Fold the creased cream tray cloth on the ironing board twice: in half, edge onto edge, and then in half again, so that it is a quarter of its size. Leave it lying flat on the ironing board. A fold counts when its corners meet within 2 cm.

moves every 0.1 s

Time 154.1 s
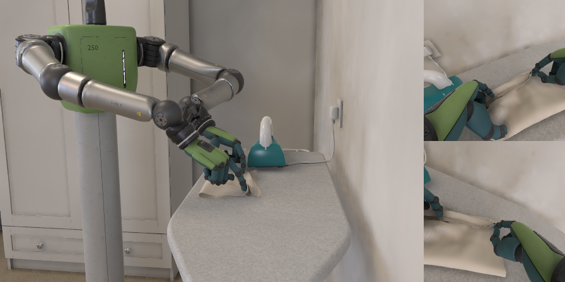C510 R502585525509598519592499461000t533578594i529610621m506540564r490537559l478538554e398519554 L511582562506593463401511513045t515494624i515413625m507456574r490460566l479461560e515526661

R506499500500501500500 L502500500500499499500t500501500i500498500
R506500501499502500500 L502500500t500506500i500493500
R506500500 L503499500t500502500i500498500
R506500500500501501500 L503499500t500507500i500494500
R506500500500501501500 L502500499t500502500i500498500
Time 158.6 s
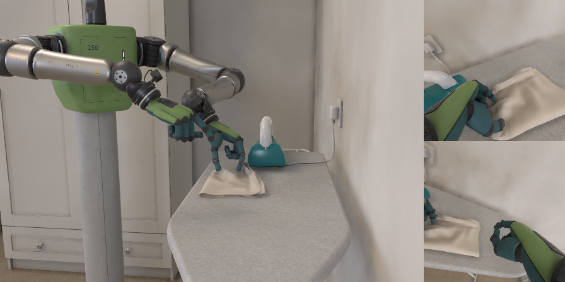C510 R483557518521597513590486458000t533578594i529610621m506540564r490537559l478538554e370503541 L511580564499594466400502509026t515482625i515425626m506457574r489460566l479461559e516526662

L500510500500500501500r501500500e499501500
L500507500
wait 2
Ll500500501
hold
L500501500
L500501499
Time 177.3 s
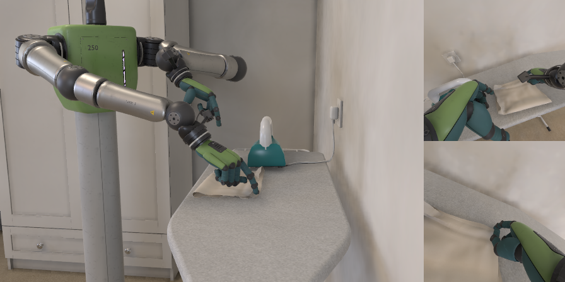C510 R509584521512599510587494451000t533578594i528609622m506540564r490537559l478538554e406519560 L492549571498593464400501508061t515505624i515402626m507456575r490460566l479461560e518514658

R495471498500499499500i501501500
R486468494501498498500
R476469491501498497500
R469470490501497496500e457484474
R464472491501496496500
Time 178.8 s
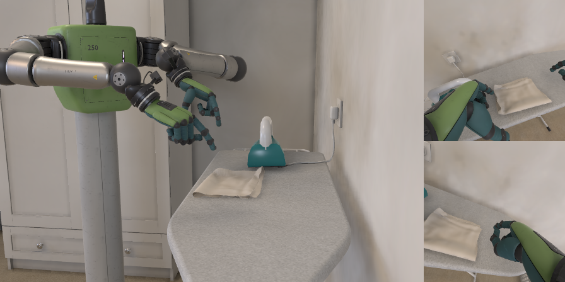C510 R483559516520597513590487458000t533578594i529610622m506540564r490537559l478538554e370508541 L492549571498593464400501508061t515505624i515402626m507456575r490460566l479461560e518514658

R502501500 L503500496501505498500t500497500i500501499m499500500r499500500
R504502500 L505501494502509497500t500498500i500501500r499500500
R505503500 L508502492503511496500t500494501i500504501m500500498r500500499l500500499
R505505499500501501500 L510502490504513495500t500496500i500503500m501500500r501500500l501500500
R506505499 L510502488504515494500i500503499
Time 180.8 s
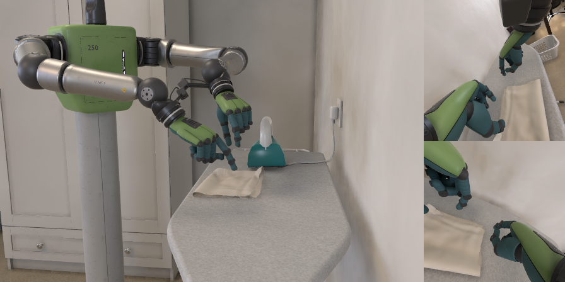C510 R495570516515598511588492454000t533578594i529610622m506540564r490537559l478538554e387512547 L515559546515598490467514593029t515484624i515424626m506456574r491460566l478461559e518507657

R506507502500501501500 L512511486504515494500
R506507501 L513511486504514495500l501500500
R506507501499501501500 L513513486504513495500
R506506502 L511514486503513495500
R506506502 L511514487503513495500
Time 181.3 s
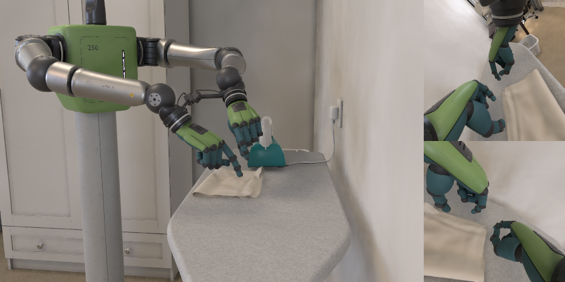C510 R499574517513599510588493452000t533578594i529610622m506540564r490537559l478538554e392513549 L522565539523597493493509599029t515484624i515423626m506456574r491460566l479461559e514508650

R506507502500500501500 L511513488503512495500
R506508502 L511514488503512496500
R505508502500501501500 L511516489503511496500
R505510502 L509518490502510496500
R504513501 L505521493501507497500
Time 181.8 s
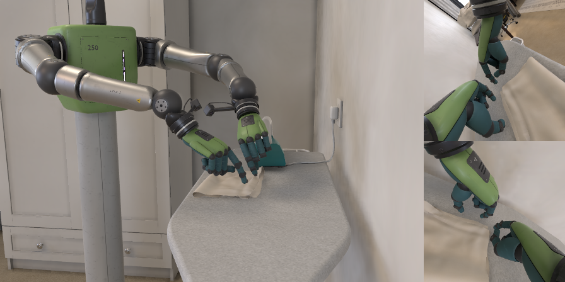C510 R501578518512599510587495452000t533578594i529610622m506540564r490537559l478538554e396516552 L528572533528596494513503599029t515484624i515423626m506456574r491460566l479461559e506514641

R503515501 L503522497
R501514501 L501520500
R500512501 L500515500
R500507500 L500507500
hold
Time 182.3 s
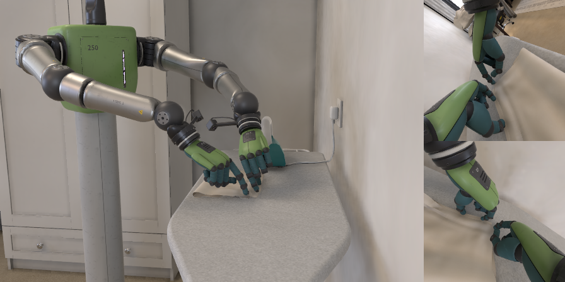C510 R502585518512599510587495452000t533578594i529610622m506540564r490537559l478538554e399520555 L529582531530595493517502598029t515484624i515423626m506456574r491460566l479461559e502519639

hold
L500500500
hold
L500502500
L501504500
L501504500
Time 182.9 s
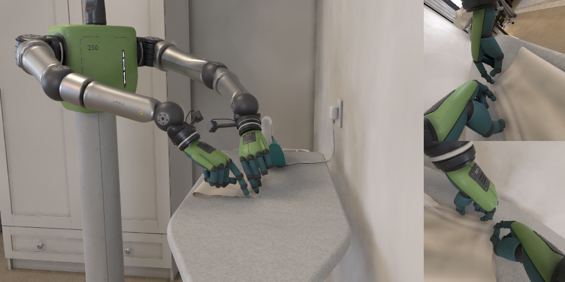C510 R502585518512599510587495452000t533578594i529610622m506540564r490537559l478538554e399520555 L529583532530595493517502598029t515484624i515423626m506456574r491460566l479461559e502520638

L500503500
L500503500
hold
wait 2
R500502499 Li499499500
R500504498 L501502500
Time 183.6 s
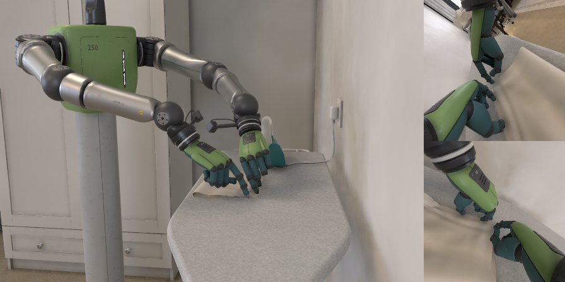C510 R502585518512599510587494452000t533578594i529610622m506540564r490537559l478538554e399520555 L529583531530595493517502599029t515484624i515424625m506456574r491460566l479461559e501520638

R501504499
R501503500
R500502500
hold
R500502499 Lt500499500
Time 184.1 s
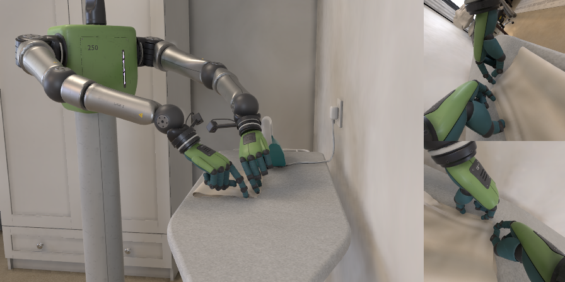C510 R502587518512599510587495452000t533578594i529610622m506540564r490537559l478538554e399521555 L529583531530595493517502599029t515484624i514423625m506456574r491460566l479461559e501520638

R500502500
hold
R500501499
R500502500
hold
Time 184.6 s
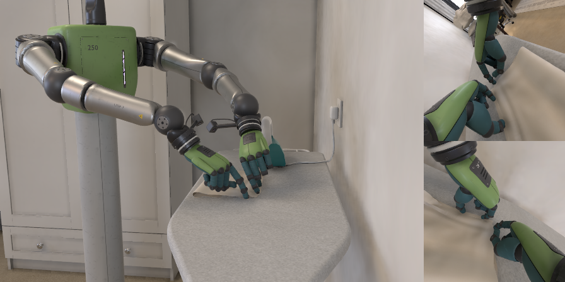C510 R502588518512599510587494452000t533578594i529610622m506540564r490537559l478538554e399521556 L529583531530595493517502599029t515484624i514423625m506456574r491460566l479461559e501520638

R500502500 Lt500498500
hold
R500500500
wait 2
Ri499499500
hold
Li501500500
Ri500499500
hold
R501501500
R502501500
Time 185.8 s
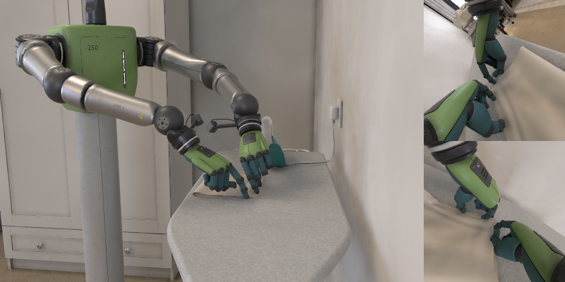C510 R502588518512599510587494452000t533578594i529610621m506540564r490537559l478538554e400521556 L529583531530595493517502599029t515483624i515423625m506456574r491460566l479461559e501520638

R504501500
R504501500
R505501500 Lt501499500
R505501499 Li499500500
R505500500
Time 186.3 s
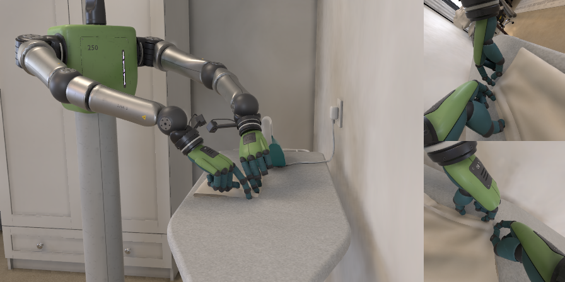C510 R505588518512599510587494452000t533578594i529609621m506540564r490537559l478538554e403522558 L529583531530595493517502599029t515483624i515423625m506456574r491460566l479461559e501520638

R504500500i500501500
R504501499
R503501499
R502501500 Li501500500
Ri501501500
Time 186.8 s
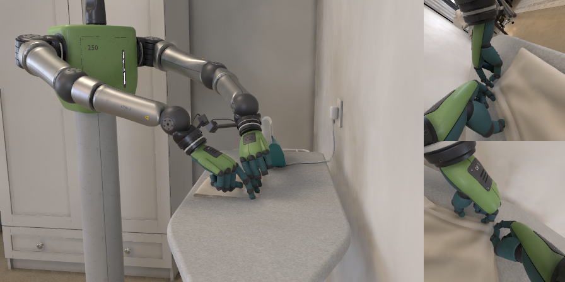C510 R506588517512599510587494452000t533578594i528609621m506540564r490537559l478538554e406522560 L529583531530595493517502598029t515483624i515423625m506456574r491460566l479461559e501520638

hold
hold
hold
R500499500
R501495499
R500490498
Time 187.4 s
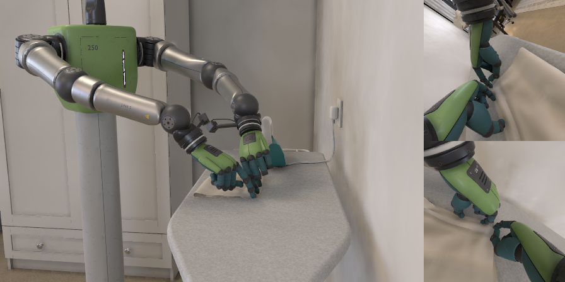C510 R506587517512599510587494452000t533578594i529610621m506540564r490537559l478538554e406522560 L529583531530595493517502599029t515483624i515423625m506456574r491460566l479461559e501520638

R497486495i499499500 Li499500500
R492486492
R489488490
R487491489500500501500
R488493490 Li501500500
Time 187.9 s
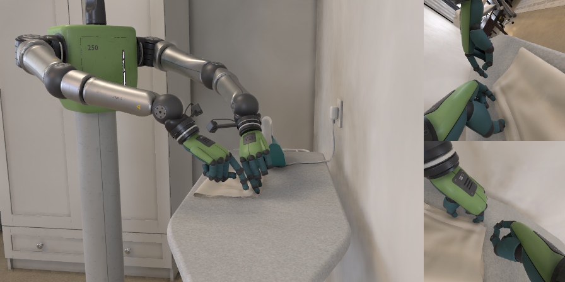C510 R501580513511599510587495452000t533578594i528609621m506540564r490537559l478538554e400518555 L529583531530595493517502598029t515483624i514423625m506456574r491460566l479461559e501520638

R491494492
R495497495
hold
R500501500
hold
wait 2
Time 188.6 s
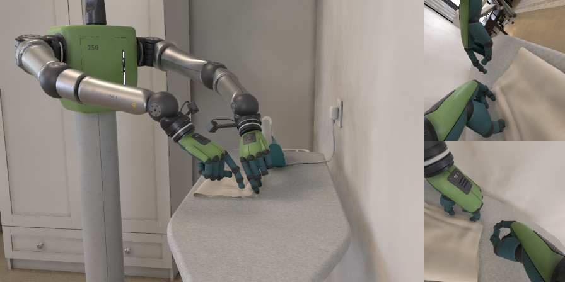C510 R499579511511599510587495452000t533578594i528609621m506540564r490537559l478538554e398518554 L529583531530595493517502599029t515483624i515423625m506456574r491460566l479461559e501520638

R500501506
R501503513500501500500
R502507518 Li499500500
R503511522e494499496
R502513517
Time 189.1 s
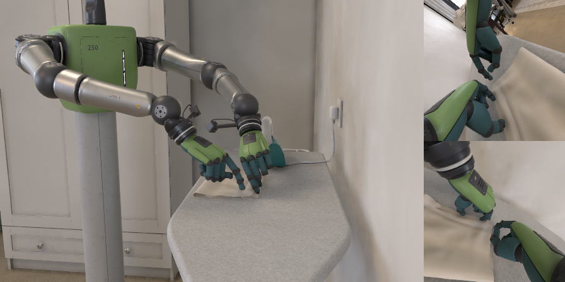C510 R500582519511599510587495451000t533578594i528609621m506540564r490537559l478538554e395518552 L529583531530595493517502599029t515483624i515423625m506456574r491460566l479461559e501520638

R501512510
R501510505500500500500 Lt501500499i501500500
R501507501
R500504500
R500503500
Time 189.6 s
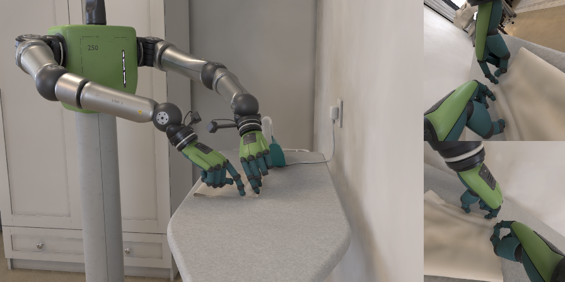C510 R500587521511599509587495451000t533578594i528609621m506540564r490537559l478538554e395519553 L529583531530595493517502598029t515484623i515423625m506456574r491460566l479461559e501520638

R502502500 Lt500499501
R504501500 L500502500
R505500500 L500503500
R505500500 L500503500i500501500
R504500500i501501500
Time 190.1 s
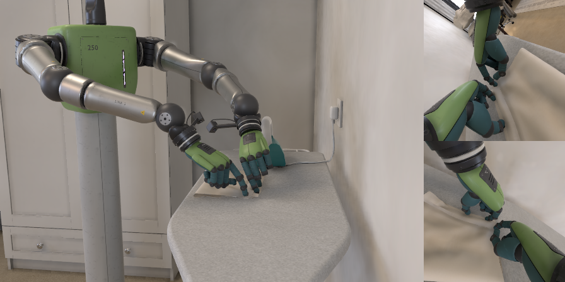C510 R503587521511599510587495451000t533578594i528609621m506540564r490537559l478538554e398520554 L529583531530595493517502599029t515484624i515423625m506456574r491460566l479461559e501520638

R503501500 L500502501
R502500500
R502499500 Lt501499500
R501496499 Li499500500
R500492498 L501503500
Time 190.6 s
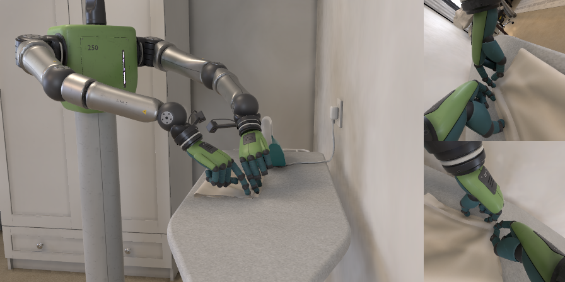C510 R503586521511599510587495451000t533578594i529610621m506540564r490537559l478538554e399520555 L529583531530595493517502598029t515483624i515423625m506456574r491460566l479461559e501520638

R497488495 Lt502500500
R495487491 L500502500
R493488486 Li501500500
R491490483
R492493485i499499500
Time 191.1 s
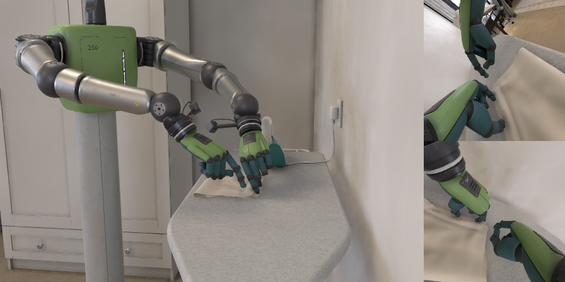C510 R500580515511599509587495451000t533578594i529610621m506540564r490537559l478538554e396517552 L529583531530595493517502598029t515484624i515423625m506456574r491460566l479461559e501520638

R495497490 L500503501
R498499494
hold
hold
hold
R503503503
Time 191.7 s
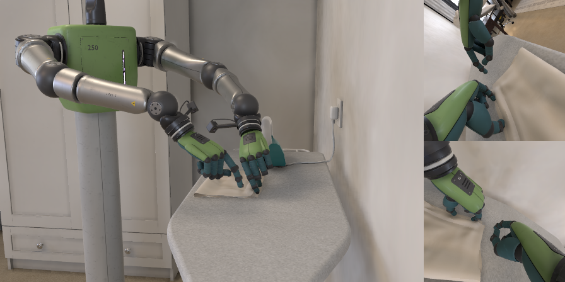C510 R499579513511599510587495451000t533578594i528609621m506540564r490537559l478538554e396517552 L529583531530595493517502598029t515483624i515423625m506456574r491460566l479461559e501520638

R506506506 Lt502500501
R508509509500499500500
R509511510 L500503500
R508510508 L500503500
R506508506
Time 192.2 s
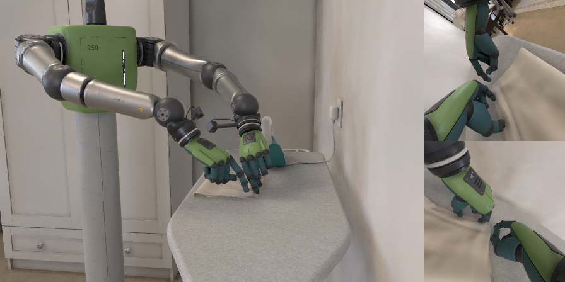C510 R503583517511599510587495452000t533578594i528609621m506540564r490537559l478538554e400520555 L529583531530595493517502598029t515484625i515423625m506456574r491460566l479461559e501520638

R502505502
L500502501
Lt502500500
hold
R501500500 L500503500
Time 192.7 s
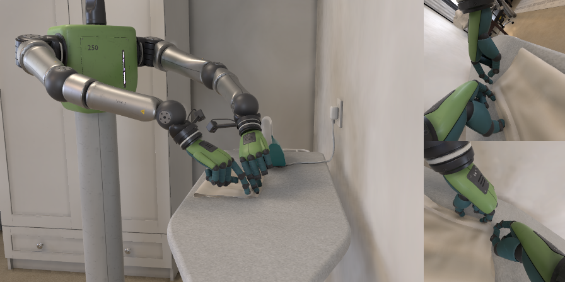C510 R503585518511599510587495452000t533578594i528609621m506540564r490537559l478538554e400520556 L529583531530595493517502598028t515483625i515423625m506456574r491460566l479461559e501520638

R501501501
R502503502 Lt502500499
R502504502
R501503502
R500503501
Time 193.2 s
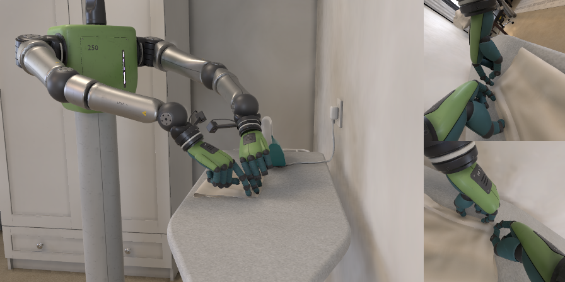C510 R504586519511599510587495452000t533578594i528609621m506540564r490537559l478538554e401521557 L529583531530595493517502598029t515484624i515423625m506456574r491460566l479461559e501520638

R500503500
R501503500
Lt502500501
R500503499 Li499500500
R500503499
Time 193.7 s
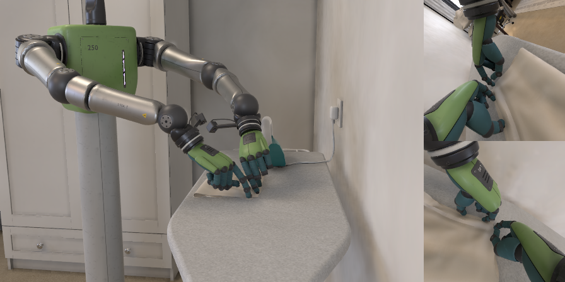C510 R504588518511599510587495452000t533578594i528610621m506540564r490537559l478538554e402522557 L529583531530595493517502598029t515484624i515423625m506456574r491460566l479461559e501520638

R500503500
R500503500
R501502500 Lt503500500i501500500
R500501500
Ri501500500
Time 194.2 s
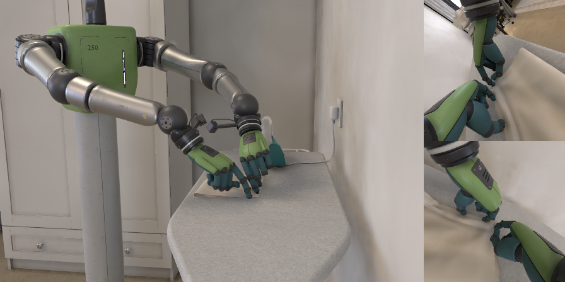C510 R504588518512599509587494452000t533578594i528610621m506540564r490537559l478538554e402522557 L529583531530595493517502598029t515483624i515423625m506456574r491460566l479461559e501520638

L500502500
hold
R500501501500500500500
hold
R501502500
R503501500i500500501
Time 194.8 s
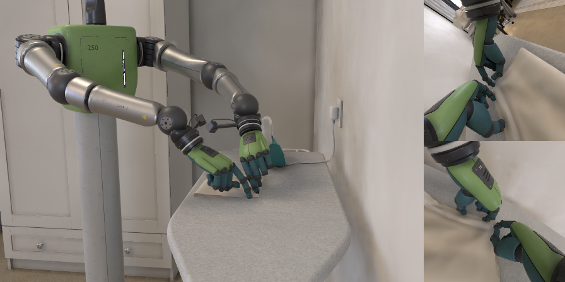C510 R504588518512599509587494451000t533578594i529610621m506540564r490537559l478538554e401522557 L529583531530595493517502598029t515483624i515423625m506456574r491460566l479461559e501520638

R504501500
R505501500
R505502500 L500503500t502500501
R505502501i499500499
R504502500
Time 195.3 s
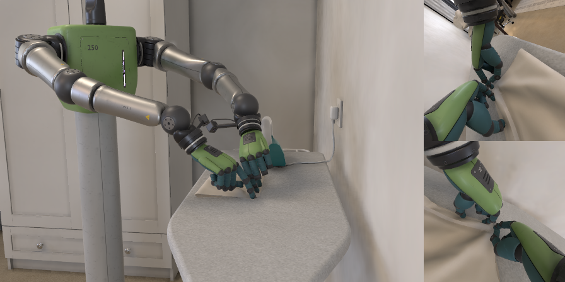C510 R507588518512599509587494451000t533578594i528609622m506540564r490537559l478538554e405523560 L529583531530595493517502598029t515484625i515423625m506456574r491460566l479461559e501520638

Lt502500500
R501499500 L500503501
R500495500
R499490498 L500502500500500500500
R495487493
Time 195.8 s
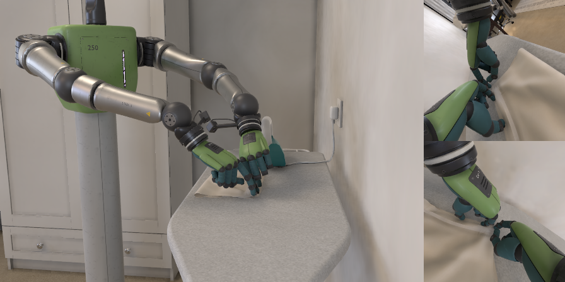C510 R507585518512599509587494452000t533578594i528610621m506540564r490537559l478538554e405521560 L529583531530595493517501598029t515483625i515423625m506456574r491460566l479461559e501520638

R490486489 Lt502500500
R486488488 L500502501
R485491489
R491496494 L500503500
hold
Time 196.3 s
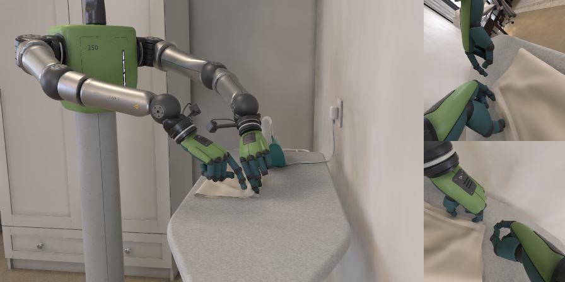C510 R501580513512599509587494451000t533578594i528610621m506540564r490537559l478538554e398519554 L529583531530595493517502598029t515484625i515423625m506456574r491460566l479461559e501520638

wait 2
Lt502500499
L500500500
hold
L501499500i499500500
L502496500t499500501
L503492500
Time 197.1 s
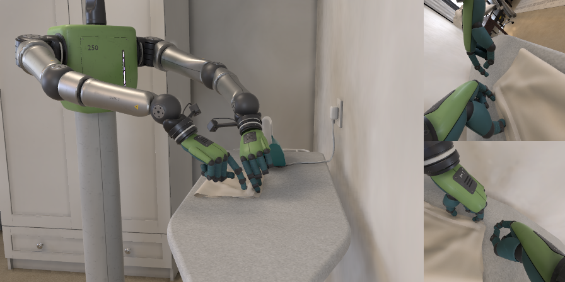C510 R501580513512599509587494452000t533578594i528610621m506540564r490537559l478538554e398519554 L530582531530595493517502598029t516484624i514423625m506456574r491460566l479461559e501520638

L503489500
L503487501t499500500i501500500
L504486502
L504487503
L502492502
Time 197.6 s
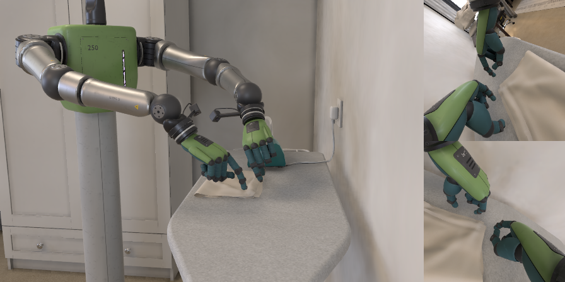C510 R501580513512599509587494452000t533578594i528610621m506540564r490537559l478538554e398519554 L531575532530595493517502599029t515484624i515423625m506456574r491460566l479461559e504517640

hold
hold
R498494499 L498494502500499500500t500502500i500498500
R494488498500499499500 L495487506500497500500t500503500i500497500
R489482496501499498500 L492480511501494500500t500508500i500492500
